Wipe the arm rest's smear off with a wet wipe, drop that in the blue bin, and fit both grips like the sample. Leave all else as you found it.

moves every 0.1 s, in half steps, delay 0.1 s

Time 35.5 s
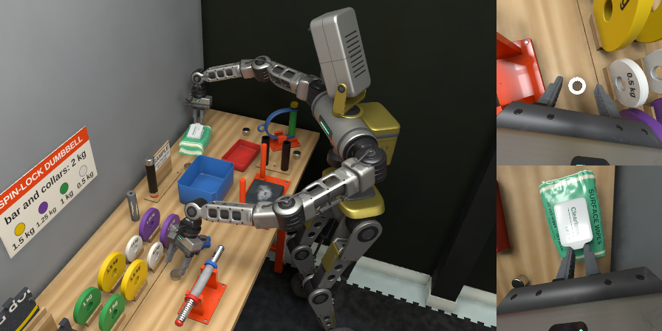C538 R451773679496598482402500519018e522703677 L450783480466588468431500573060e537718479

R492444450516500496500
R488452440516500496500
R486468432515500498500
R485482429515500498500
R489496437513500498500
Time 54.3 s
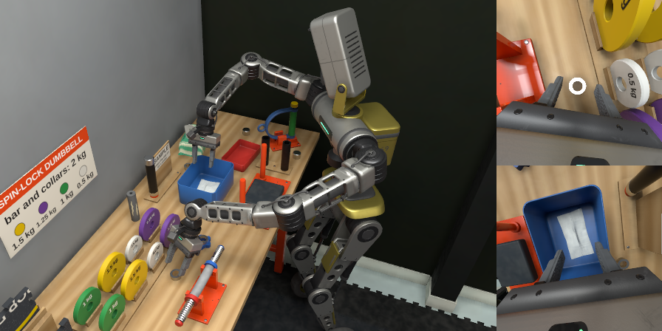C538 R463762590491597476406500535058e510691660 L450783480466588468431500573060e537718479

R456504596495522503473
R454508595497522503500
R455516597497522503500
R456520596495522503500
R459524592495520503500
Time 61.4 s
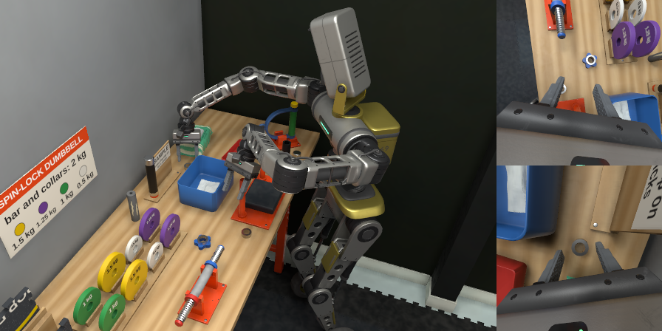C538 R445783621501597474400500494060e508706659 L496749528468588464425500566060e536687480

L543586481500538500500e524554453
L533592495500538500500e515556469
L521592508501534498500
L508578517501528498500
L501558517500518500500
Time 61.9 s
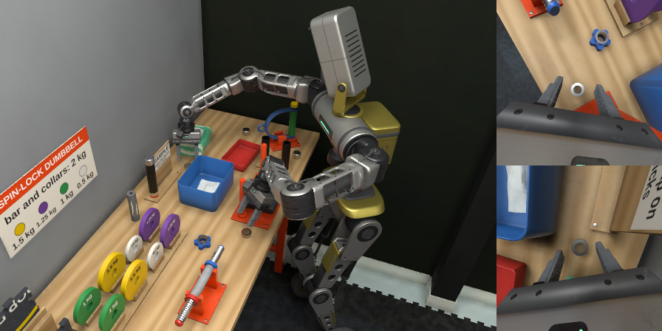C538 R445783621501597474400500494060e508706659 L506773525459588478452500588060e540700470

L500538508500508500500
L499522502500502500500
L500510500
L500502500
hold
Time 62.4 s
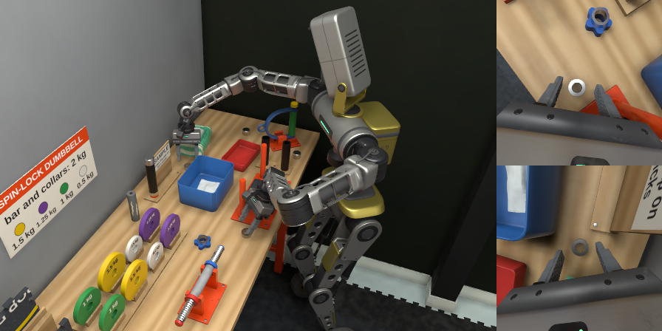C538 R445783621501597474400500494060e508706658 L506783527457588481460500592060e540706472

hold
L503522503
L507542504
L505544504e496524507
L502532501e496514505
L502516501
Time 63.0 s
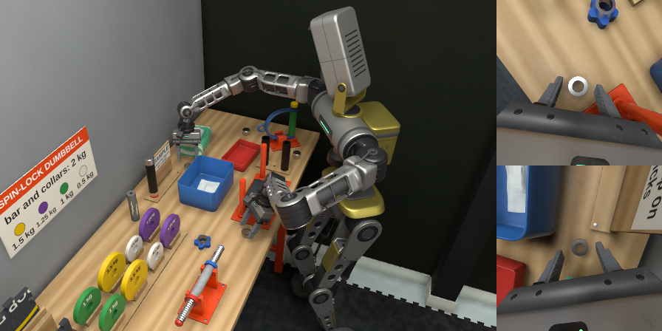C538 R445783621501597474400500494060e508706659 L507791528457588481460500592060e539711473

L500504500
hold
L500500500
L500500500500500500460
L500500500500500500460
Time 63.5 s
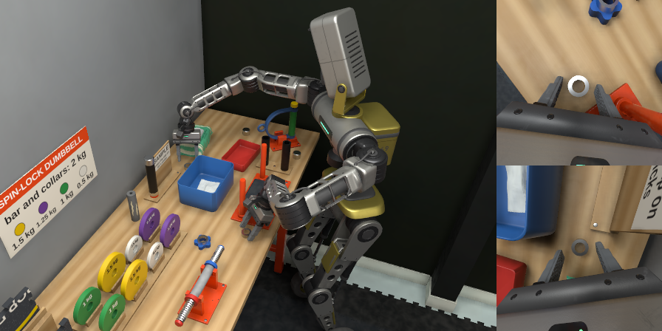C538 R445783621501597474400500494060e508706659 L507792528457588481460500592054e539712474

L500500500500500500461
hold
L501496498
L503476497500496500500
L505450495502490501500
L509424490500482500500
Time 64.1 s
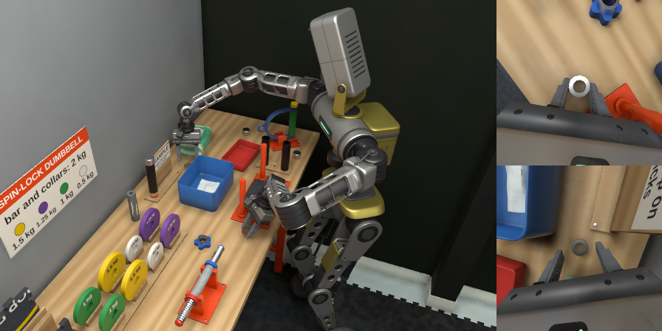C538 R445783621501597474400500494060e508706659 L507790527457588481459500591036e539711473

L508406486500474500500e502446492
L505398491500468500500
L500394500500466500500
L497396512498466499500
L491400523498468499500
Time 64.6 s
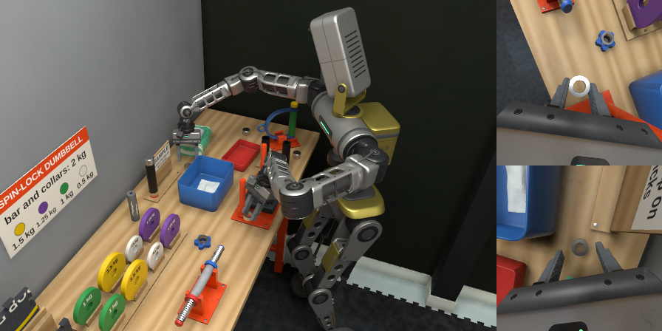C538 R445783621501597474400500494060e508706659 L509765525463588472438499579036e539698472

L486408542500468500500e475436559
L483420560500468500500e475412580
L483442574500468500500e476420599
L483464582500470500500e480440605
L485488568500478500500e483472587
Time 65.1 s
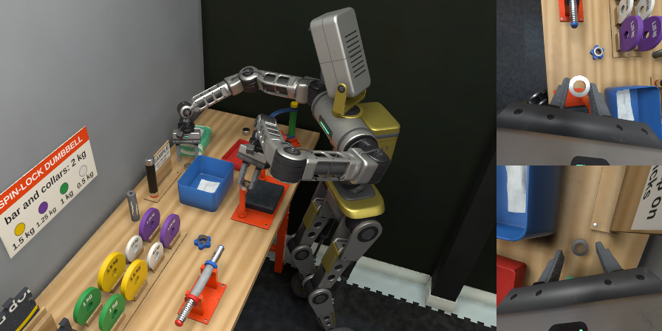C538 R445783621501597474400500494060e508706659 L505741540475588460416500554036e532677496

L488504549500484500500e488496557
L495516524
L498518506
L500512500
hold
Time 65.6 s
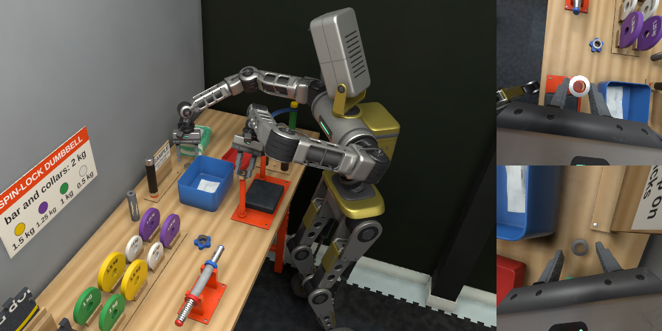C538 R445783621501597474400500494060e508706659 L503743549479588458411500545036e530678504

hold
hold
L499510502
L499518504
L499522502
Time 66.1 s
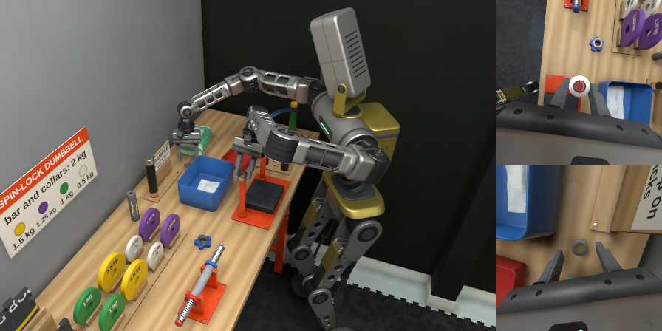C538 R445783621501597474400500494060e508706659 L503745550479588458411500545036e530678504

L500522500
L502534501
L500548500
L500564500
L500578500
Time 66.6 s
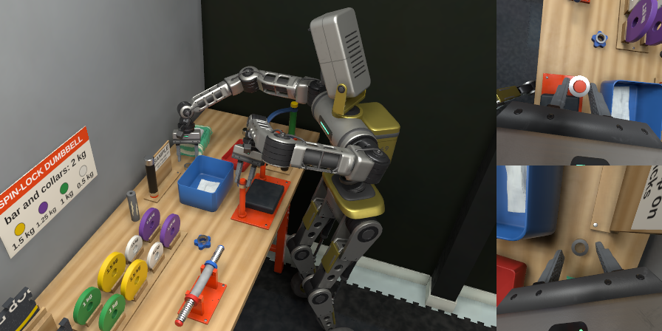C538 R445783621501597474400500494060e508706659 L503757550479588458411500545036e528685506

L499586502
L499586502
L500582500501500502500
L500574500
L500556500
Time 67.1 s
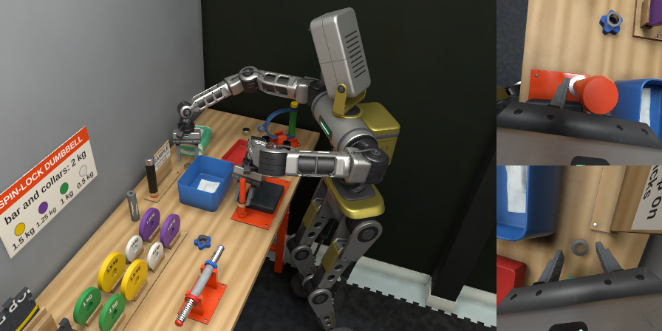C538 R445783621501597474400500494060e508706659 L503779550478588458411499545036e526698509

L499538502
L500518500
L500506500500500500522
L500500500
hold
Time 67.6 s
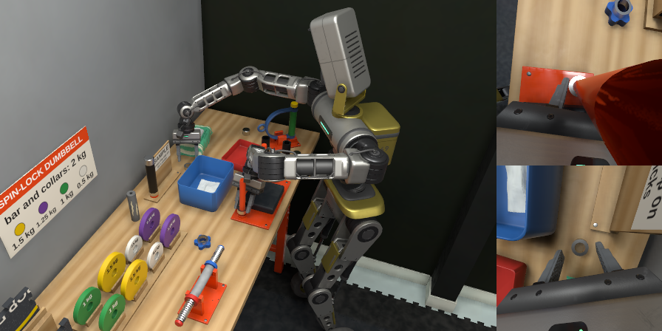C538 R445783621501597474400500494060e508706659 L503785550478588458411499545053e525701510

hold
hold
hold
R500524500 L511478512
R500544500 L527454522
R502544501 L546444528
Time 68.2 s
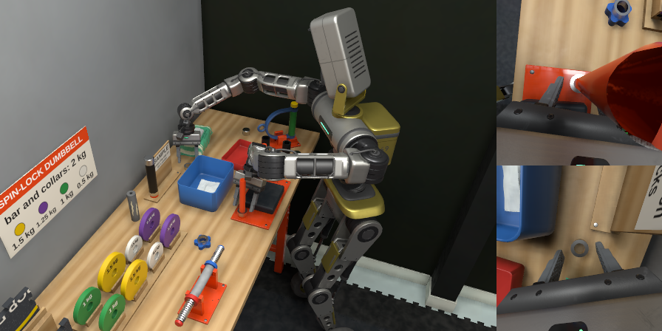C538 R445787621501597474400500494060e508707658 L505781551478588458411499545058e525700511

R500530500500502500500 L560444523
R501516498 L562448501
R500506500500500500460 L558454473
R500500500500500500460 L549460445e512460451
R500500500500500500460 L542464435
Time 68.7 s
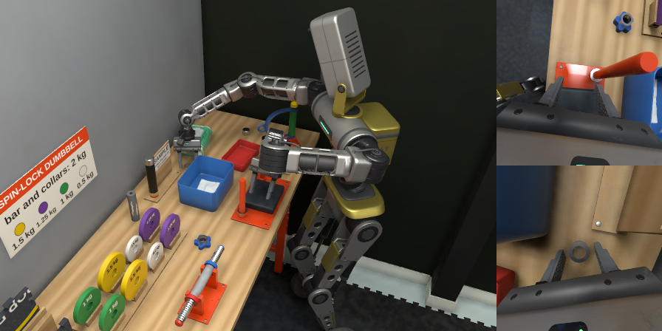C538 R445792621501597474400500495039e508711656 L520767551478588458411499545058e526692509

R500500500500500500490 L532474440
R500500500500500500490 L521484456
R500500500500500500490 L511492476
R500494500
R498470499500504500500
